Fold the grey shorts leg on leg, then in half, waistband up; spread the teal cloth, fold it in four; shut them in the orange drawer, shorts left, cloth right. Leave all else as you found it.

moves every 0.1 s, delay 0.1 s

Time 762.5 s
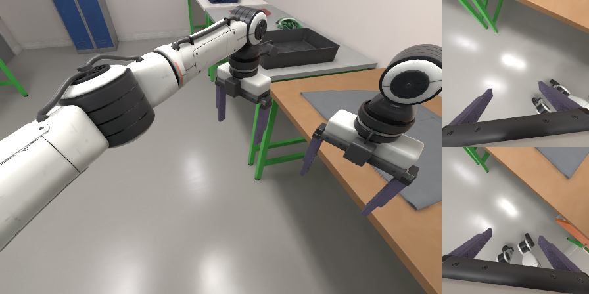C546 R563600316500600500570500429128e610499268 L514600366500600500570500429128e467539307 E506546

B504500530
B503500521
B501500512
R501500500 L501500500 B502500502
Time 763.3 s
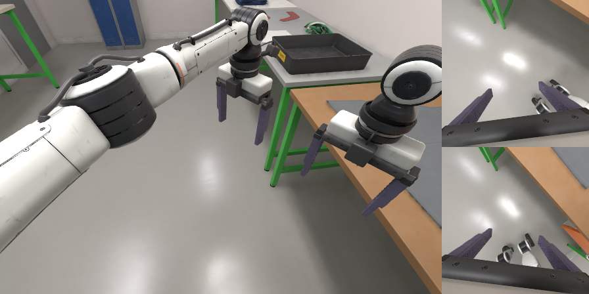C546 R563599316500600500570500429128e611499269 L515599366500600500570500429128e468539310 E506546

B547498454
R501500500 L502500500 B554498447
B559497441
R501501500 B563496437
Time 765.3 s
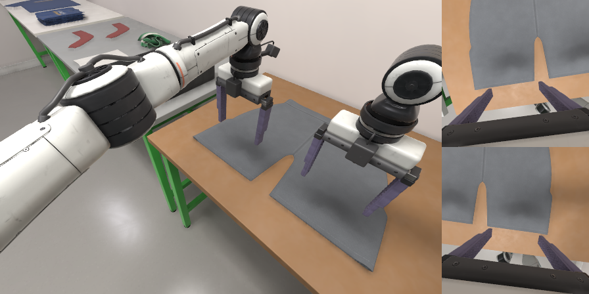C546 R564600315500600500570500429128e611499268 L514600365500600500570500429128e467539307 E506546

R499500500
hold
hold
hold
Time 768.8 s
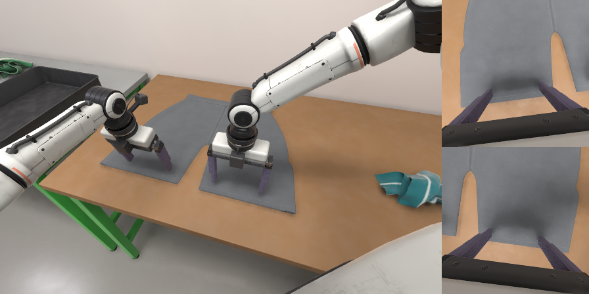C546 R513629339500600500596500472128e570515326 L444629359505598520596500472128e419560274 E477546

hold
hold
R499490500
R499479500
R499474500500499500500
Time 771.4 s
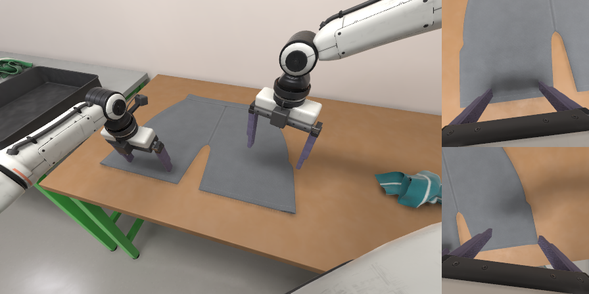C546 R539604347501600501582500442128e593500310 L444629359506598520596500472128e418560274 E477546

R533493494497517504500e528499477
R530496490496517505500e529503476
R525498487495517507500e529507476
R519500483493517509500e528510477
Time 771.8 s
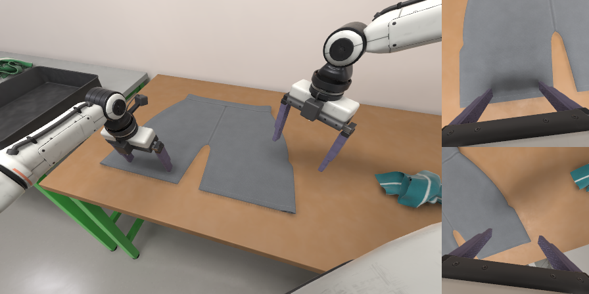C546 R553601344493600498565503424128e606500300 L444629359506598520596500472128e418560274 E477546

R513503480492516510500e527515478
R506505479492514511500e526520479
R500507480492512512500e524525481
R498509483493508511500e522529484
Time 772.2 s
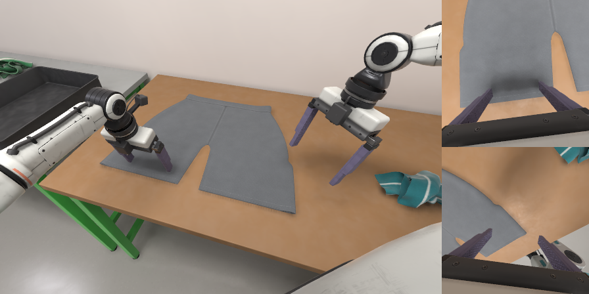C546 R559602336476597491544502410128e619507290 L444630359506598520596500472128e419560274 E477546

R498513487495504509500e519535488
R497516491497500506500e515541494
R493518494498497505500e511543498
R488519495499495504500e505543504
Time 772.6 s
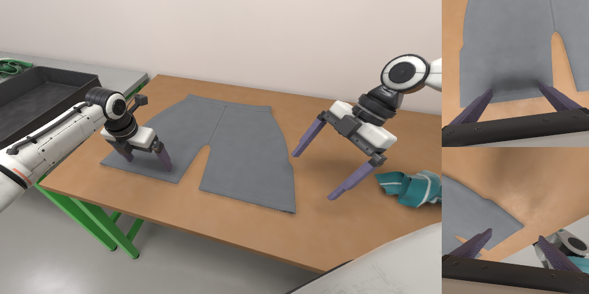C546 R557607330462591486537501407128e627521284 L444629359506598520596500472128e418560274 E477546

R482519495499492503500e500543509 L500500500
R477517496500490503500e495542514
R474516496500489502500e490538518
R471513498501487501500e485532522
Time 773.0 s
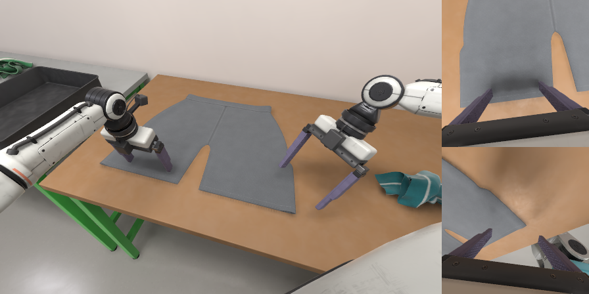C546 R550615328458589480548502412128e628540288 L444630359506598520596500472128e418560274 E477546

R467511499503485500500e481528525
R467509500504485499500e478523526
R470506501505485498500e477517526
R472503503506485496500e475511527
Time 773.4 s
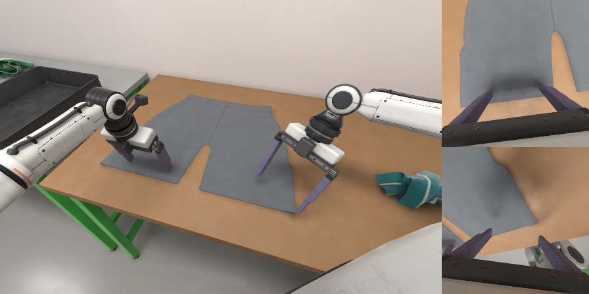C546 R538620327462589474563504422128e620553298 L444630359505598520596500472128e419560274 E477546

R473501504507486495500e473506527
R475499506508486495500e473502525
R479498507508486495500e474498523
R482496508508487494500e475495521
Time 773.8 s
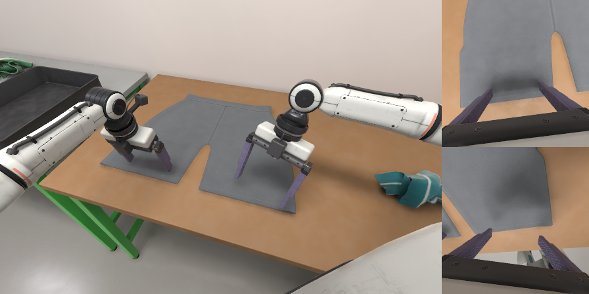C546 R525621329475594476581507441128e608556309 L444629359505598520596500472128e419560274 E477546

R484495509509489494500e475494519
R486494510509490494500e477491517
R488494510508490494500e479489515
R490493510508492494500e480489513
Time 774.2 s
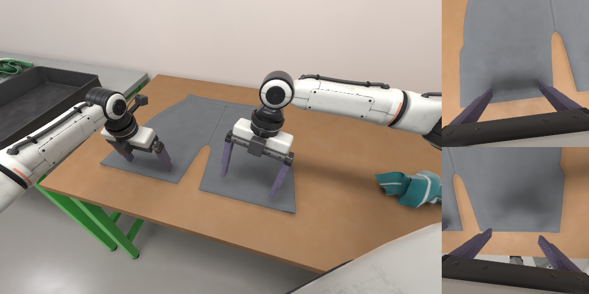C546 R518619333487598485590505457128e597553318 L444629359505598520596500472128e419560274 E477546

R492493509507493495500e484490510
R494494508507494496500e486490508
R495495507506495496500e490492506
R496495506504497497500e490494505
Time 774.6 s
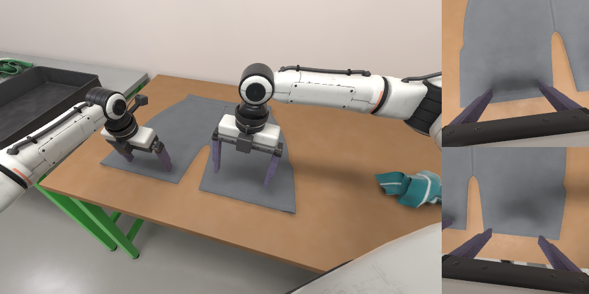C546 R514616337497600495595502468128e590548323 L444629359505598520596500472128e419560274 E477546

R498497504502498498500e494496503
R499499502502499499500
hold
R500499500500500500500
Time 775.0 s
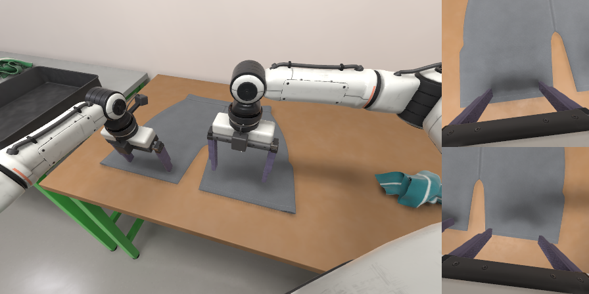C546 R513615339500600499596500472128e587546324 L444629359506598520596500472128e419560274 E477546

hold
hold
R500515500
R500530500
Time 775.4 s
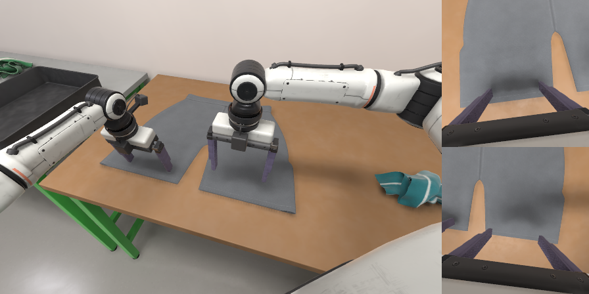C546 R513614339500600500596500472128e587546324 L444629359506598520596500472128e418560274 E477546

R500536500
R500532500
R500520500
hold
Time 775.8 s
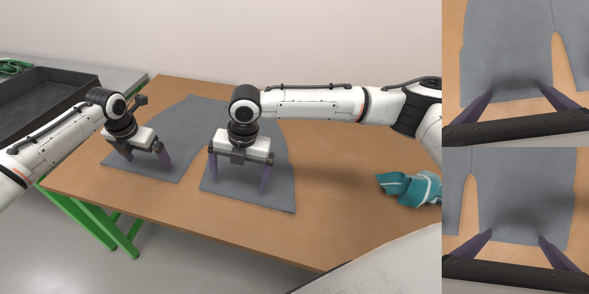C546 R513627339500600500596500472128e586552324 L444629359506598520596500472128e418560274 E477546

hold
hold
R500500500 L500501500
R500502500 L500502500
R500503500 L500503500
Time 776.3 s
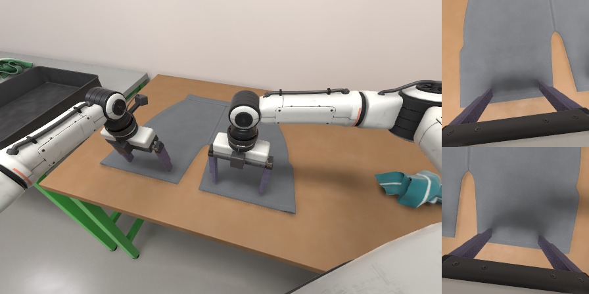C546 R513630339500600500596500472128e586553323 L444629359506598520596500472128e419560274 E477546

R500503500 L500503500
R500503500 L500504500
R500504500 L500504500
R500504500 L500503500
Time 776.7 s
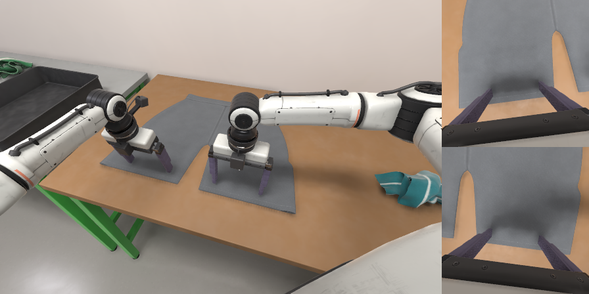C546 R513631339500600500596500472128e586554323 L444631359506598520596500472128e419561274 E477546

R500503500 L500503500
R500503500 L500503500
R500503500 L500503500
R500503500 L500503500
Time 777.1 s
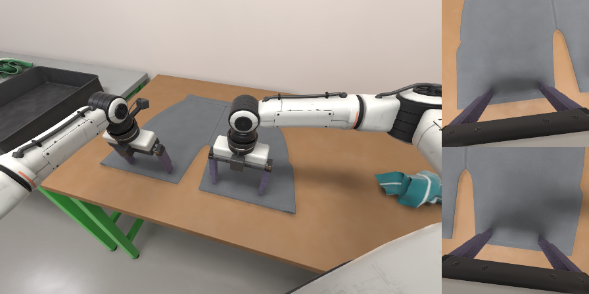C546 R513633339500600500596500472128e586554323 L444632359506598520596500472128e419561274 E477546

R500503500 L500503500
R500503500 L500503500
R500503500 L500503500
R501504500 L499504500
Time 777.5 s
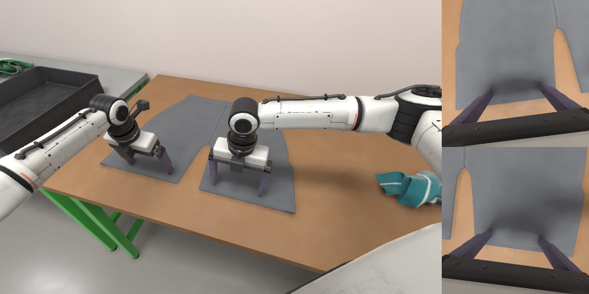C546 R513634339500600500596500472128e586555323 L444633359506598520596500472128e420562274 E477546

hold
L500504500500500500500
R500503500
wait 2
R500503499 L499504499
R500503497 L498504497
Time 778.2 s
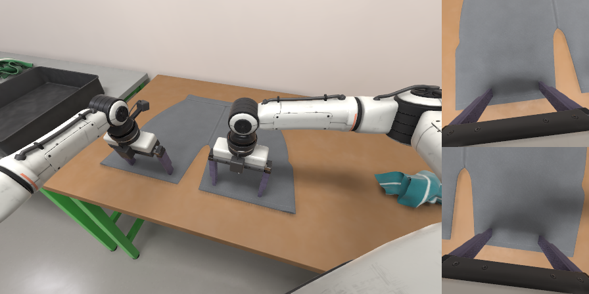C546 R513634339500600500596500472128e586555324 L444634359506598520596500472128e419562274 E477546

R499503494 L498504494
R498503492 L497504492
R498503491 L497504491
R498503490 L497504491
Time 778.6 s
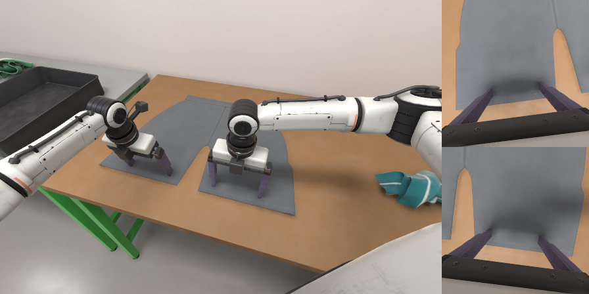C546 R512634338500600501596500472128e585555323 L444634357506598521596500472128e417563272 E477546

R498503489 L497505489
R497503488 L496505487
R497503486 L495504486
R496503485 L494505485
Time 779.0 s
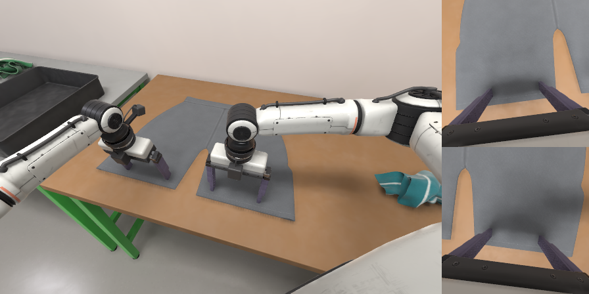C546 R511634334500600501596500472128e585556323 L443634354506598521596500472128e412564269 E477546

R496503484 L495505484
R496503484 L495505483
R496503483 L494505483
R495503483 L494505483
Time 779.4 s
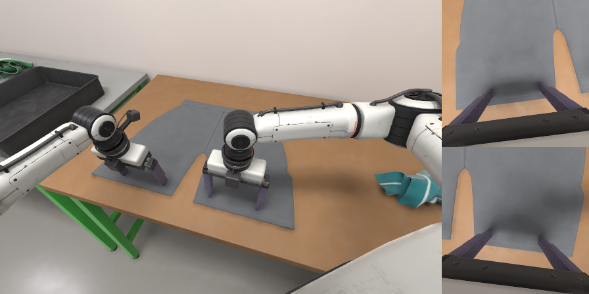C546 R509634328500600501596500472128e584557324 L441634348506598521596500472128e406566265 E477546

R495503483 L494505483
R496503484 L495505483
R497503485 L495505484
R496503486 L495505485
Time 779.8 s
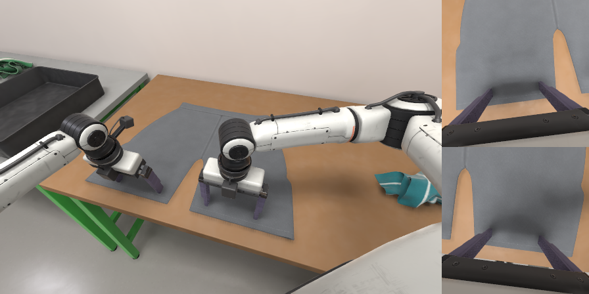C546 R508634321500600501596500472128e582558324 L439634341506598521596500472128e401567260 E477546

R496503487 L496505487
R497503488 L496505488
R498503489 L496505489
R498503490 L497505490
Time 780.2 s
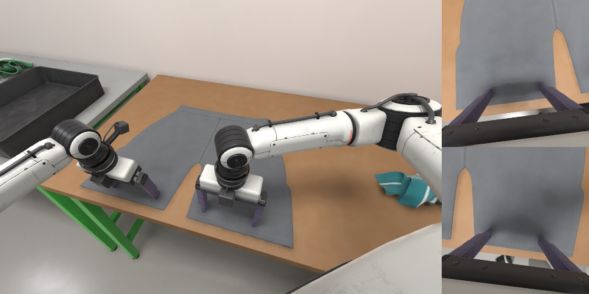C546 R506634317500600501596500472128e581559324 L438634337506598521596500472128e397568257 E477546

R498503492 L497505491
R499503493 L497504492
R499503494 L498504494
L499504496
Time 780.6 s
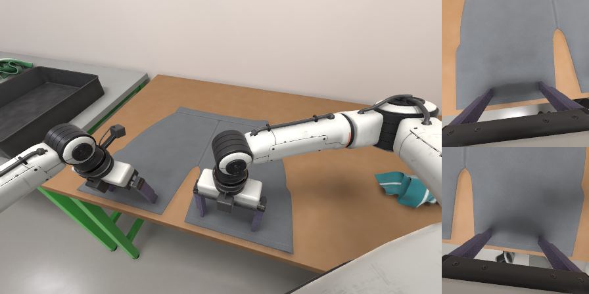C546 R505634314500600501596500472128e580560324 L437634334506598521596500472128e395568254 E477546

hold
hold
R500490498 L499492498
R500477499 L499480499
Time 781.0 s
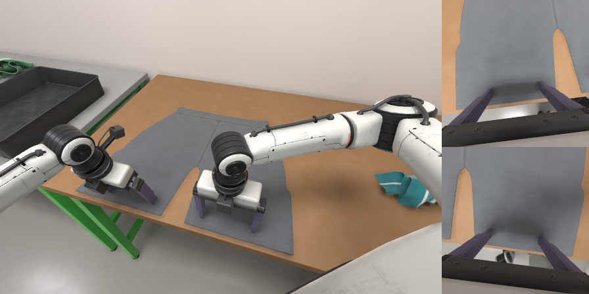C546 R505634313500600501596500472128e579560324 L437634333506598521596500472128e395568254 E477546

R500471501 L500471501
R502473501 L501473500499501500500
R502480502500501500500 L501480501499502500500
R502487503500502500492 L501488502500502500492
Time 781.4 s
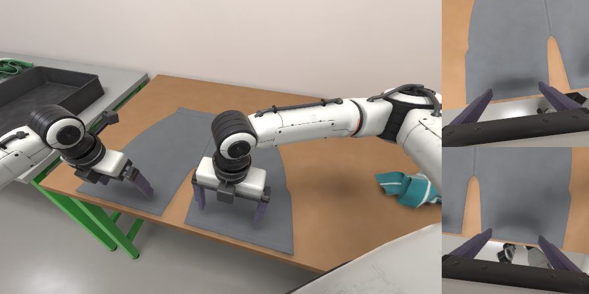C546 R506622313500600500596500472128e580555325 L437622333506598520596500471128e394564255 E477546

R503493505501503499500 L501493502500502500500
R503495507502503498486 L502495502499503500486
R504496510503503498500 L502495503499504501500
R506495512503504499492 L503495503500504501494
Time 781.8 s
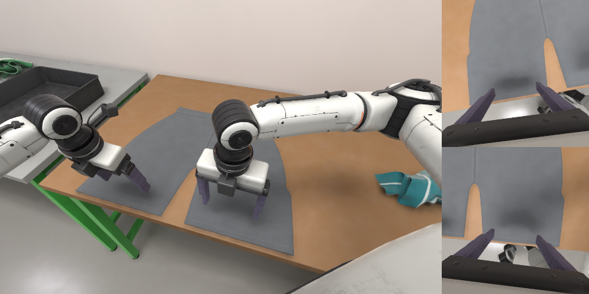C546 R507619315501600502595499468114e581553325 L437619334507598518595500467114e395562257 E477546

R508495515503504499500 L503495503500504500500
R508496518503504498493 L504496503500504500493
R510496523503504498500 L505496504500504500500
R512496527503505498493 L506496504499504500492
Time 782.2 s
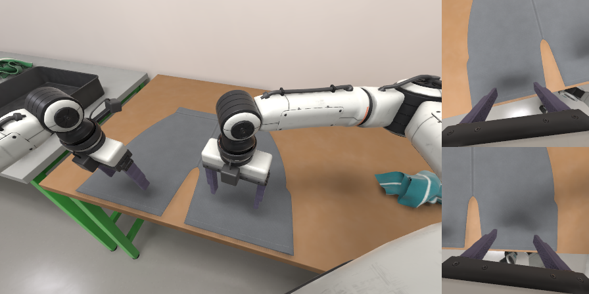C546 R510617323504600506593499462101e582551325 L439617335507598518592500462101e396560258 E477546

R514496530504505498500e510492498 L507496505499505500500
R515497533504504498492e510490498 L507496506500505500493
R517497537503504498500e511493497 L508496506500504500500
R518497540503505498493 L509497506500504501493
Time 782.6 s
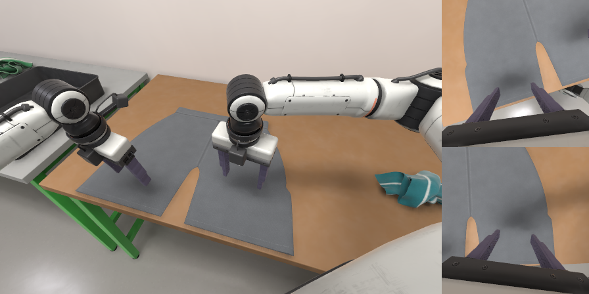C546 R516615336507599511590498456086e586548324 L442615337509598517589500455086e398559261 E477546

R519497543504505498500 L510498506500505501500
R520498545504504498494 L510498506500505500493
R521498547504504498500 L509498506500504500500
R521498547504504499494 L510498507500504500494
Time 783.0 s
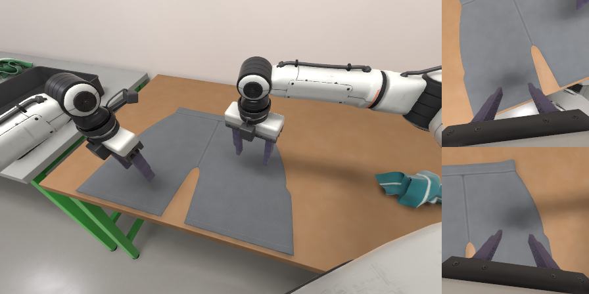C546 R525614355511598515586498450073e589547323 L446614340509598516586500449072e402558265 E477546

R521498548504504499500 L510499507499504500500
R521498548504504498494 L511499507499504500495
R520499547503504498500e492494504 L510500506500503500500
R520499546503503499496 L509500506500503500495
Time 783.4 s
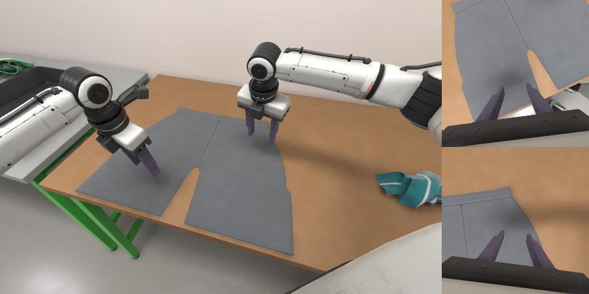C546 R534613376514597518583498444061e589546323 L451613343510599514583500444061e407557268 E477546

R519499545504503499500 L510499506500503500500
R518500544504503499495 L510499506500503501496
R518500543503502499500 L509500506500503501500
R518500541503502499496 L508500506500503500496
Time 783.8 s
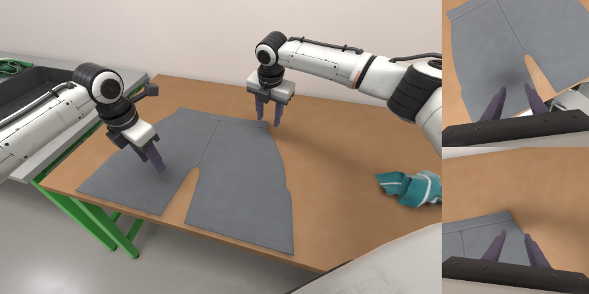C546 R543613396517596521580499440052e584545326 L455613345510599513580500440052e411556271 E477546

R517500541503503499500 L509500506500503500500
R515500538503503498500 L509500505500502500500
R509499524 L505500503
R502499509
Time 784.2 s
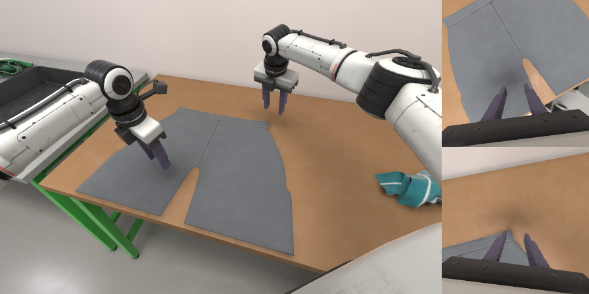C546 R549613411519596522578499437048e571545329 L458613348510599513578500438048e415555274 E477546

hold
hold
hold
hold
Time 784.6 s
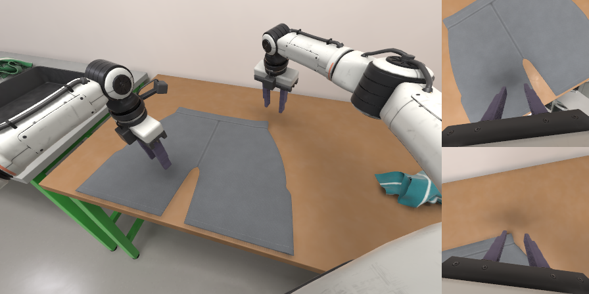C546 R550612413519595524578500437048e569545329 L458613348510599513578500438048e415555274 E477546

B504500500
B517500502
L500501501 B533500503
B545500504
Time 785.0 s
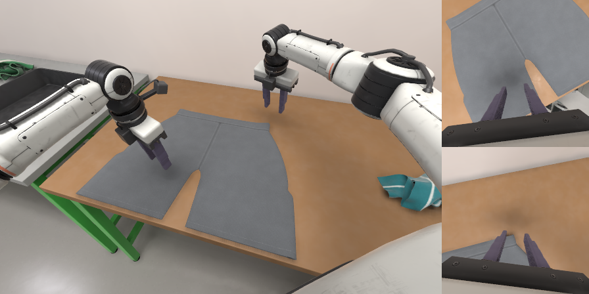C546 R550612413519595524578500437048e570545328 L458613348510599513578500438048e416555273 E477546

B549500505
L501500500500501500500 B545500504
B533500503
B516500502
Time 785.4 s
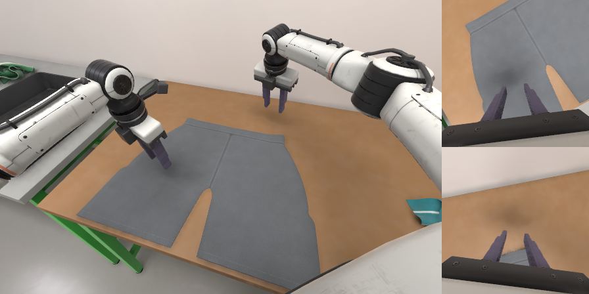C546 R550613413520595524578500437048e570545329 L459613348510599513578500437048e416555273 E477546

B502500507
B497500520
R499499499 L499499499 B498500537
R497501501 L497501500 B500500552
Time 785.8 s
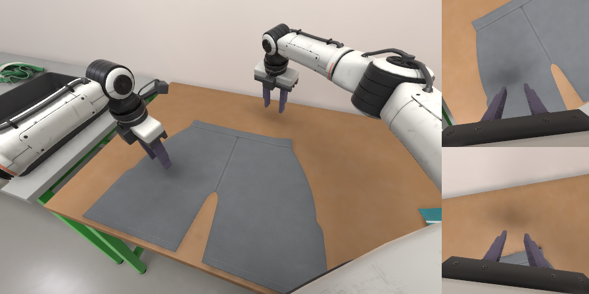C546 R550612413519595524578500437048e569545329 L459613348510599513578500437048e415555274 E477546

R497501501 L497501500 B501500562
B501500566
R499499500 B500500566
B500500561
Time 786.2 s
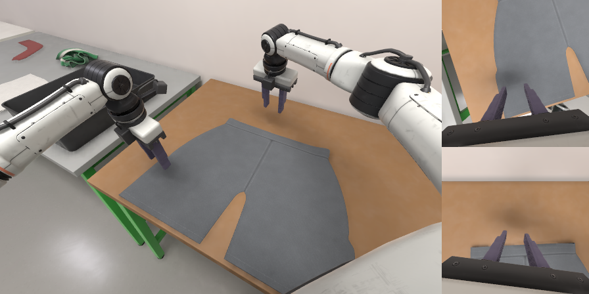C546 R549613413519595523578500437048e572545328 L458613348510599513578500437048e417555276 E477546

B500500551
R501500500 B500500538
R502500500 L501500500 B500500522
hold
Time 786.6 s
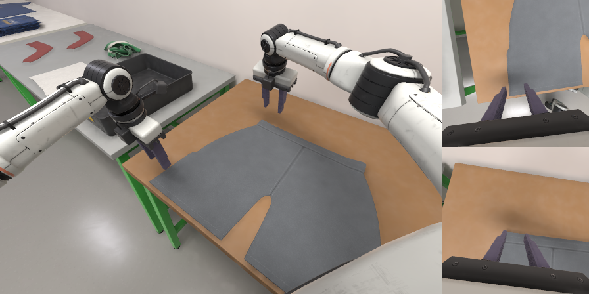C546 R549613413520595524578499437048e570545329 L458613348511599513578500437048e416555274 E477546

R503501500 L502500501
hold
R500500500
hold
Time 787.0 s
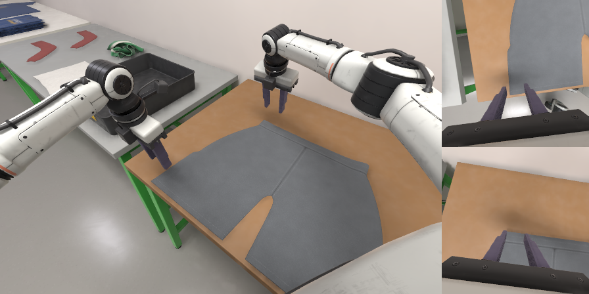C546 R550613413520595524578500437048e569545329 L459613348510599513578500437048e415555274 E477546

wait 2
E494501
E476506
E456510
E448512
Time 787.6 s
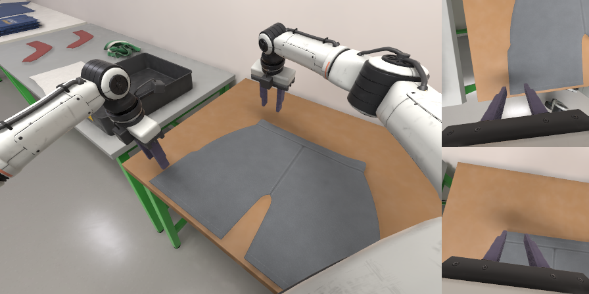C546 R547613413519595524579500438048e568545330 L457613347510599513578500438048e415555273 E476546

E460509
hold
hold
hold
